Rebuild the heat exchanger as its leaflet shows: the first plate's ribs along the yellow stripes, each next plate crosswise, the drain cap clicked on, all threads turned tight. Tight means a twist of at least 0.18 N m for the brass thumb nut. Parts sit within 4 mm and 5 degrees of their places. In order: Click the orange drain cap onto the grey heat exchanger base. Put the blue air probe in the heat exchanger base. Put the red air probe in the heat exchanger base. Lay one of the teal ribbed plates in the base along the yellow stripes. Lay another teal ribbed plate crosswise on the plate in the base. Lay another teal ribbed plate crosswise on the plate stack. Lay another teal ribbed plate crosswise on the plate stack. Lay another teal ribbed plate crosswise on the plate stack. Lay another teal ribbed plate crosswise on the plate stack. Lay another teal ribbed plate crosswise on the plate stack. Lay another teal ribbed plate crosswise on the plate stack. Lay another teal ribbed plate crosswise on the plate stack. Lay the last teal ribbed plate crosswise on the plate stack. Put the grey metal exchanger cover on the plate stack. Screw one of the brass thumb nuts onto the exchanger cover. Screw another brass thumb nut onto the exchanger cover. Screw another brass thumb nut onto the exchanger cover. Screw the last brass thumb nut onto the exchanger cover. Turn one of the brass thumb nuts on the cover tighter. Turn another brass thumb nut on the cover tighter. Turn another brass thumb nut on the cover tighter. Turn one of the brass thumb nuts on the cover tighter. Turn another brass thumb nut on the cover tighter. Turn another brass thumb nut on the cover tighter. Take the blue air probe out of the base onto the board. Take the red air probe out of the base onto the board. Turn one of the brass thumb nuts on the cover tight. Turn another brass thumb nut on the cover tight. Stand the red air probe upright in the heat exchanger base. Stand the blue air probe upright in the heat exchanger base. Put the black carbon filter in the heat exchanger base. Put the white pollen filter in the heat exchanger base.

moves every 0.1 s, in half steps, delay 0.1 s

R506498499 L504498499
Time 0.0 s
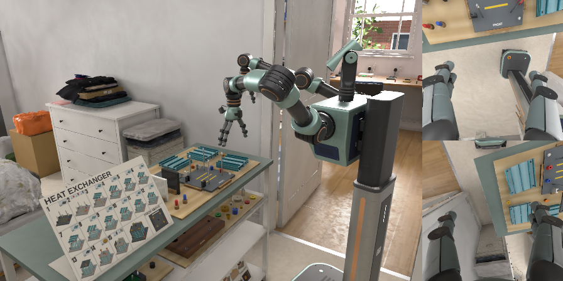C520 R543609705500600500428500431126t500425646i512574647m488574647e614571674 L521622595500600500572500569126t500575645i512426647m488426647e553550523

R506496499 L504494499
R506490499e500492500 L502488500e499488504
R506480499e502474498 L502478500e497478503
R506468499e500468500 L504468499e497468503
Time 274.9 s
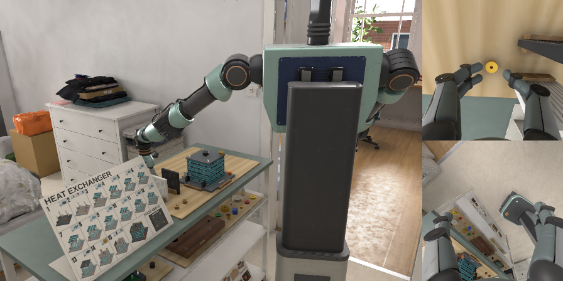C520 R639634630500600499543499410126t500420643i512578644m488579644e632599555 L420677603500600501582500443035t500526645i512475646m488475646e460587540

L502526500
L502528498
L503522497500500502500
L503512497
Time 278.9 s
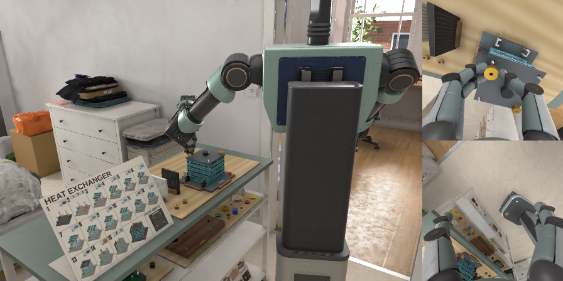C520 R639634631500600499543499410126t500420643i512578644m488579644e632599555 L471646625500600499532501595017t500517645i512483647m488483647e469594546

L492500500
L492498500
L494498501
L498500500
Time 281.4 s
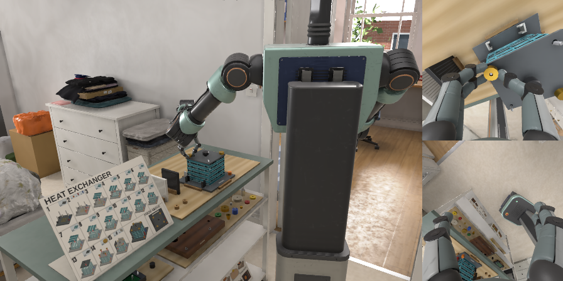C520 R639634631500600499543499410126t500420643i512578644m488579644e632599555 L469651626499600500594501533016t500517645i512483646m488484646e470596546

L501498496500610500500
L501498496500612500500
L501498496500610500500
L501498496500610500500
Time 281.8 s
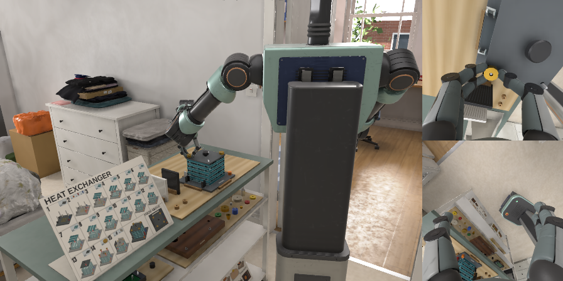C520 R639634631500600499543499410126t500420643i512578644m488579644e632599555 L469651625500600500588500453016t500517645i512483646m488483646e470595545

L501498496500610500500
L501498496500610500500
L500498498500612500500
L500498498500612500500
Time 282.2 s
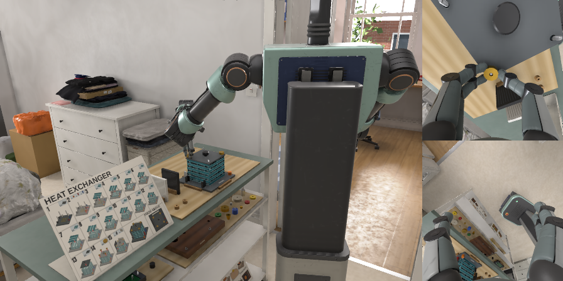C520 R639634631500600499543499410126t500420643i512578644m488579644e632599555 L469651625500600500527500404016t500516645i512483646m488483646e469595545

L500498498500610500500
L500498498500612500500
L500498498500612500500
L500498498502612500500
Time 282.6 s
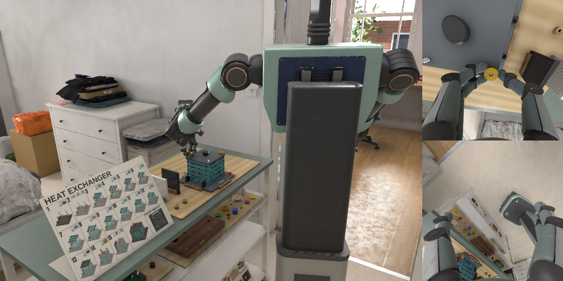C520 R639634631500600499543499410126t500420643i512578644m488579644e632599555 L468651625500600500446500416016t500516645i512483646m488483646e469595545

L502498498502610500500
L502498498500610502500
L502498498500610502500
L502498498500610500500
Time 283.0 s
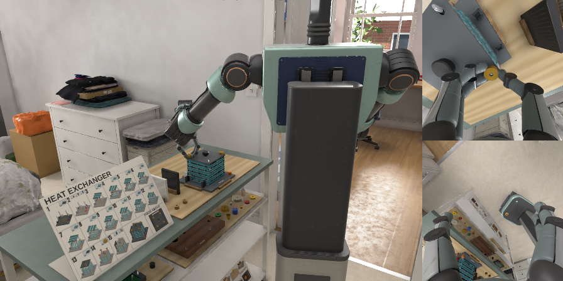C520 R639634631500600499543499410126t500420643i512578644m488579644e632599555 L468651626500600501401500483016t500517645i512483646m488483646e469595545

L502498498500612500500
L502498498500610500500
L504498499500610502500
L505498497500610502500
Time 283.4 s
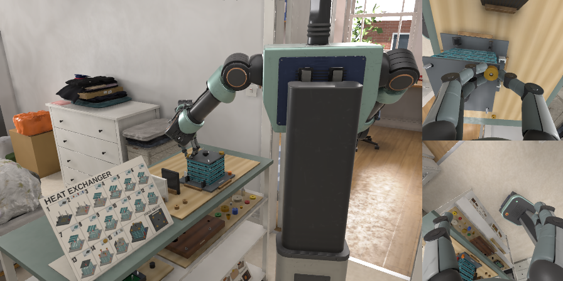C520 R639634631500600499543499410126t500420643i512578644m488579644e632599555 L468651626501600500421500561016t500517645i512483646m488483646e469595546

L505496497500610500500
L503498497500580500500
L503498497500534500500
hold
